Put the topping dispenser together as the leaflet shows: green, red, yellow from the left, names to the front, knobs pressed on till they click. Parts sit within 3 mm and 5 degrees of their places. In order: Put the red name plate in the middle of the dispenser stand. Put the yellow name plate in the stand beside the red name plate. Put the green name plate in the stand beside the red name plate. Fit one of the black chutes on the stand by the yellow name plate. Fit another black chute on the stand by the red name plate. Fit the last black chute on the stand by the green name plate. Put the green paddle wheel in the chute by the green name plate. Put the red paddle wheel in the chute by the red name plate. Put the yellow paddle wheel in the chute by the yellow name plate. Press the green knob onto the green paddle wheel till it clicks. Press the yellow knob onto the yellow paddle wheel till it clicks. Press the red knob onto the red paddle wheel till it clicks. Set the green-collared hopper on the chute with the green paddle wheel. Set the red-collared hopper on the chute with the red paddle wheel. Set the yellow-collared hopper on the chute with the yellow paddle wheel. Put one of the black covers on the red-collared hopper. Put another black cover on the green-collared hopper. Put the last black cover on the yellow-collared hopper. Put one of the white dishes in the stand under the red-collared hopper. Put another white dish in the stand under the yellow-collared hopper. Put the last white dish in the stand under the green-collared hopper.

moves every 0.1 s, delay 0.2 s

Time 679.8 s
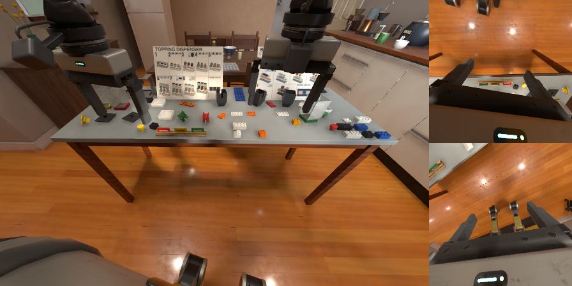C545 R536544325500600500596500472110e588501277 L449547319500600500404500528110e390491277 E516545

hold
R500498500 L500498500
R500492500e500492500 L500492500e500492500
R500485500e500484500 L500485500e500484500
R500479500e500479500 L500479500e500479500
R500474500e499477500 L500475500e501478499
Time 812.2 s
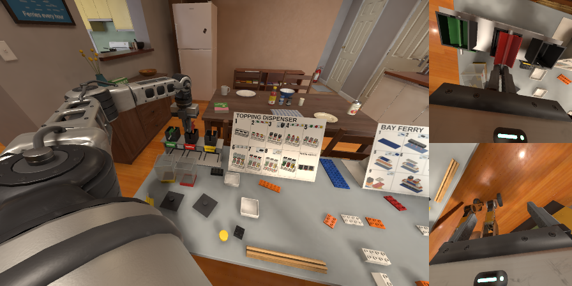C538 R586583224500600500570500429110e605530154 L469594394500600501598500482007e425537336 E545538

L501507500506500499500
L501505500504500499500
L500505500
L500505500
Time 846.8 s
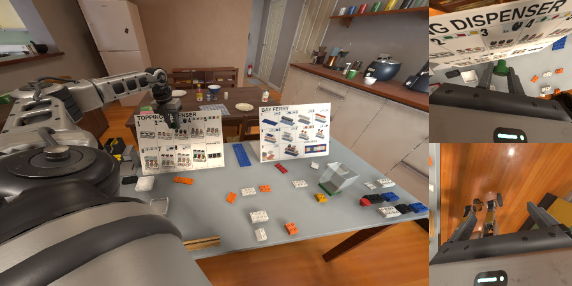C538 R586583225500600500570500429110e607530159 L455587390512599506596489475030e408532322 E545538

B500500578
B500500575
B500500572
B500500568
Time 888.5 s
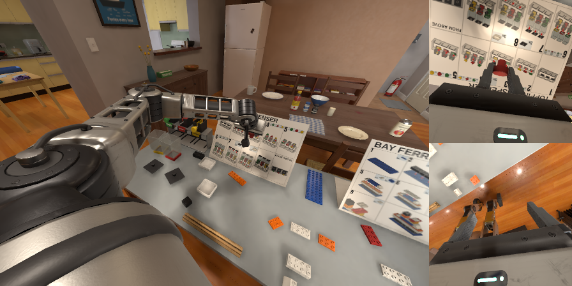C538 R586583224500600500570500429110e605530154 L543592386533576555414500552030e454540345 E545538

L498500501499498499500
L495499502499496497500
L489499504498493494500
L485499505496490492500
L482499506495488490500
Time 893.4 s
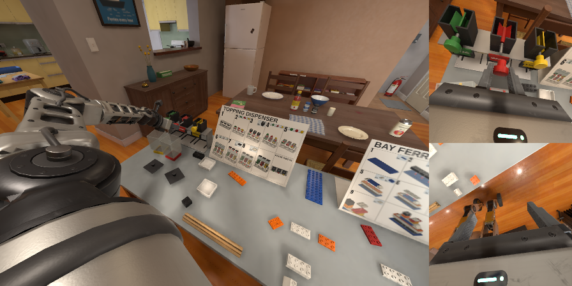C538 R586583224500600500570500429110e605530154 L446606425539564566586501449030e412535326 E545538

hold
hold
L500500499500500499500
hold
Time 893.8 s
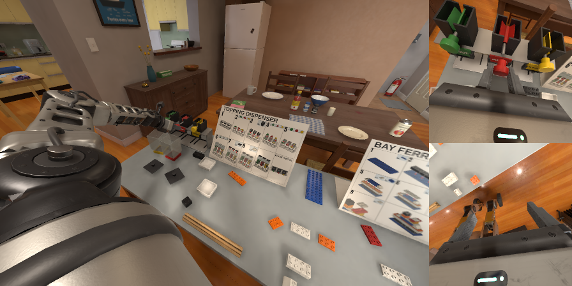C538 R586583224500600500570500429110e605530154 L447609427538565566587501450030e415538328 E545538

L500500500
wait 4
L501500500
hold
L501500500
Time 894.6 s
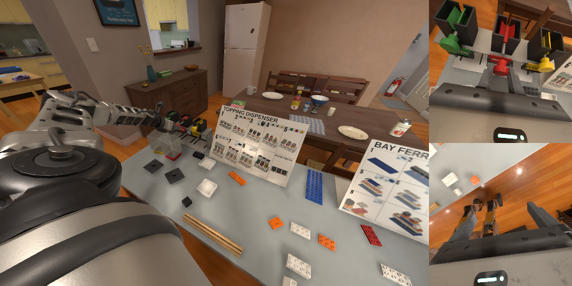C538 R586583224500600500570500429110e605530154 L447609427538564566587500450030e415538328 E545538

hold
hold
L502500505
L504500509
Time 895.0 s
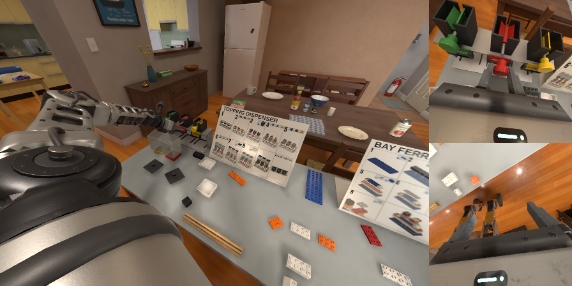C538 R586583224500600500570500429110e605530154 L447609427538564566587500450030e415538328 E545538

L505501510
L505500509500499500500
L504500507
L503500506
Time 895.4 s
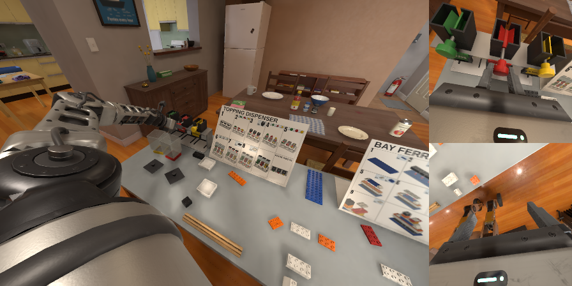C538 R586583224500600500570500429110e605530154 L449609430538564566587500450030e418539330 E545538

hold
hold
hold
L502500503
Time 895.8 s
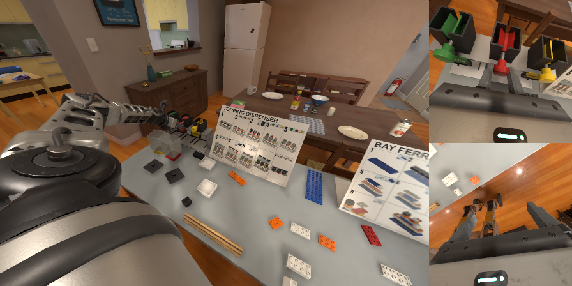C538 R586583224500600500570500429110e605530154 L450609432538564566587500451030e420540332 E545538

L504500506
L505502508
L505503507
L506504508
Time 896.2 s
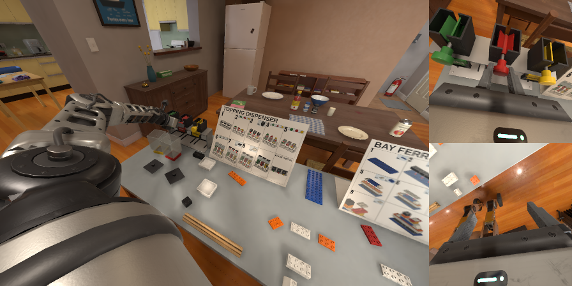C538 R586583224500600500570500429110e605530154 L451609434538564566587500451030e422541333 E545538

L507505510500500500500
L508505510
hold
L506504506
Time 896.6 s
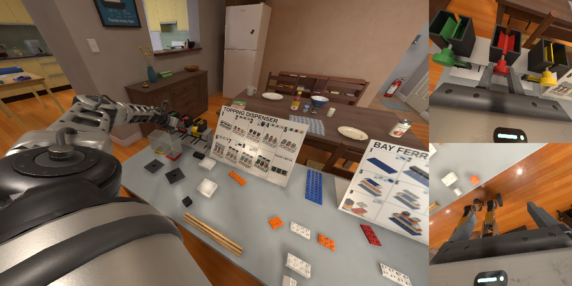C538 R586583224500600501570500429110e605530155 L451609435538565566587500450030e424542335 E545538

L505503503
L503502500
L501500497
L500499496
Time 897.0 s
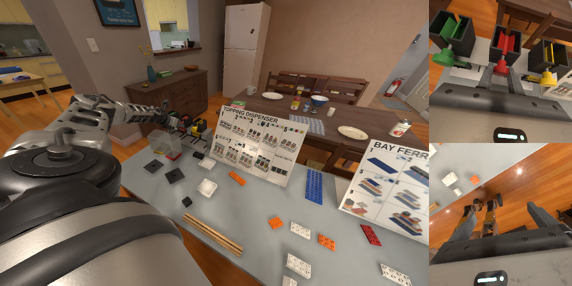C538 R586583224500600500570500429110e605530155 L451609434538565566587500451030e423542334 E545538

L499500495
hold
L499500498
hold
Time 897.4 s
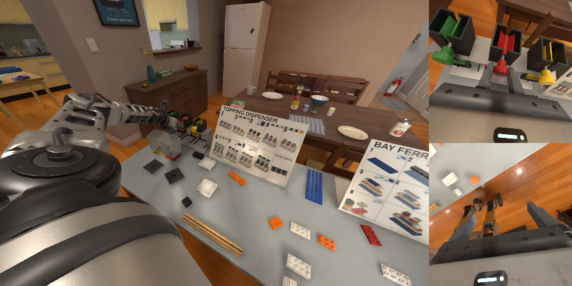C538 R586583224500600500570500429110e605530154 L450609433538564567587500451030e421541333 E545538

hold
hold
hold
hold
L500500501
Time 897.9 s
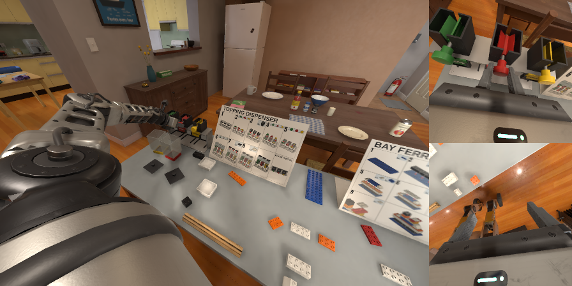C538 R586583224500600500570500429110e605530154 L451609433538564567587500451030e421541332 E545538

L500501503500500500500
hold
L500500501500500500514
hold
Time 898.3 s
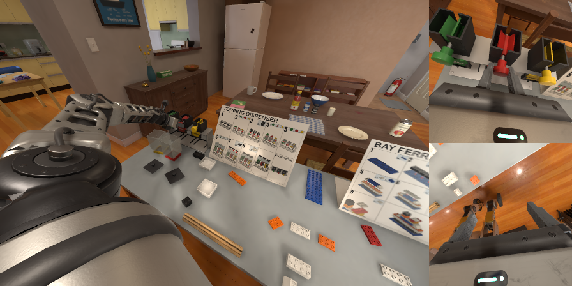C538 R586583224500600500570500429110e605530154 L451609433538564566587500451030e422541333 E545538

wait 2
L500500499
L498497494
L494494487
L489489478
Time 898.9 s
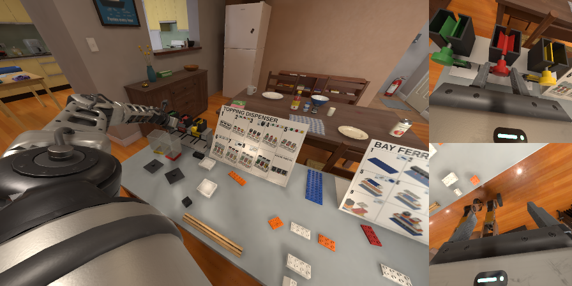C538 R586583224500600500570500429110e605530154 L451609433538564566587500450044e422541333 E545538

L487487473
L496487475497501501500
L509489480495501503500
L519491484493501504500
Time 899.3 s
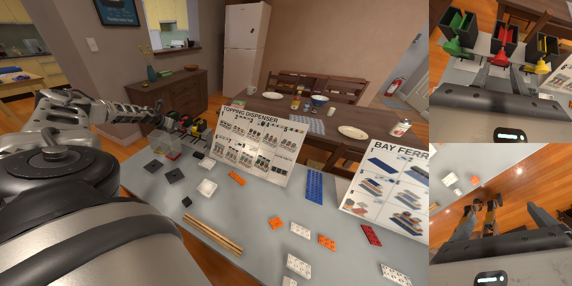C538 R586583224500600500570500429110e605530154 L447606426538564567587500451044e412536326 E545538

L528490485491501506500
L535489485489501507540
L542489484487502508540
L546488481486502509540
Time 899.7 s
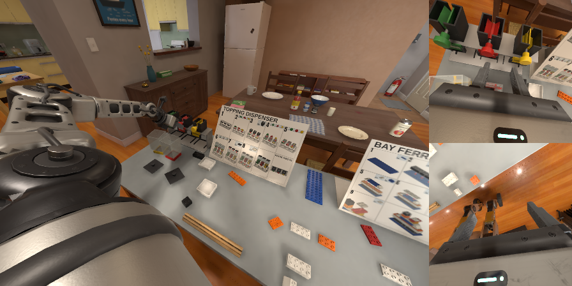C538 R586583224500600500570500429110e605530154 L454600417535573559586500449044e409533323 E545538

L547487479486502510522
L546487478485502510500
L546487477485502510500
L545487476485502510500e539510523
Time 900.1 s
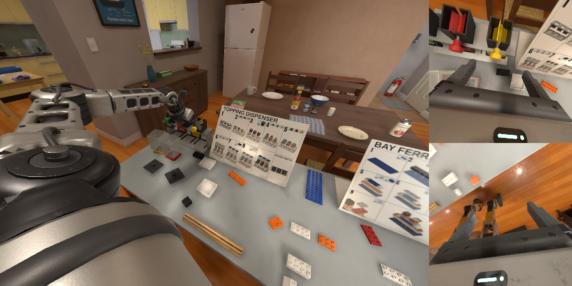C538 R586583224500600500570500429110e605530154 L473595409525587542585501447102e416535329 E545538

L545486474484502509500e544510522
L544486474484502509500e548506520
L541487476486502509500e549501517
L536489479488502509500e545497512
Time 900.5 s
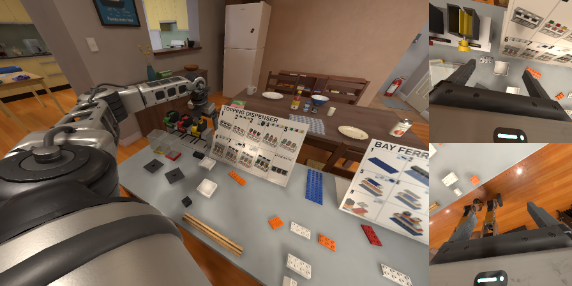C538 R586582224500600500570500429110e605530154 L493589398513597520583501444102e432539339 E545538

L525492485491501506500
L515495491494501504500
L507498495
hold
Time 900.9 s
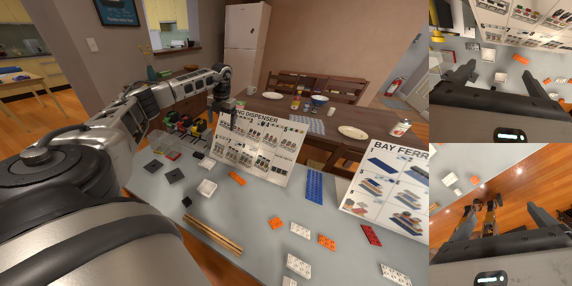C538 R586583224500600500570500429110e605530154 L508584389502600503581500442102e451539344 E545538

hold
hold
hold
hold
B500500496
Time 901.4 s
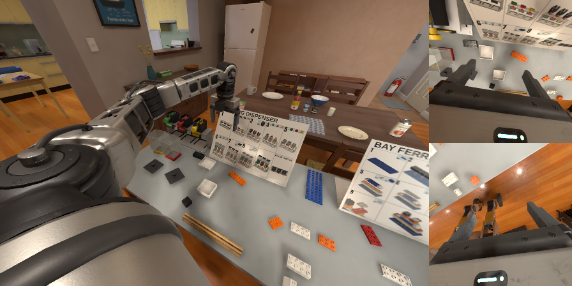C538 R586583224500600500570500429110e605530154 L510583388500600500581500441102e454539345 E545538

B500500490
B500500482
B500500474
L501500500 B500500466
R500500499 B500500459
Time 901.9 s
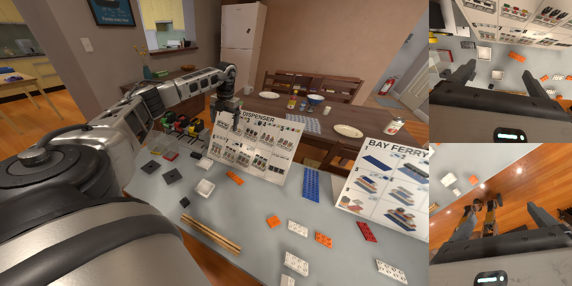C538 R586583224500600500570500429110e605530154 L510583388500600500581500441102e454539345 E545538

B500500452
L501499500 B500500445
B500500440
B500500435
